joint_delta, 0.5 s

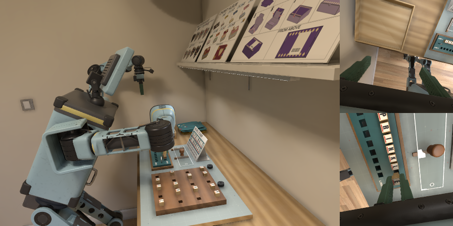R joints 125 22 -88 109 96 -92 -2, 432 -44 93, 0 0 -100, 100 0 0, 16. L joints 37 134 16 104 139 -98 21, 358 394 352, 0 0 -100, 0 -100 0, 110. Torso joints 367. Base. Camera 326 -1093 554, 14 96 -24, 98 -16 -8

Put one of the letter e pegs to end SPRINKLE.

R499502485503492516500484 L501500501498501499499500 T499 B500500500
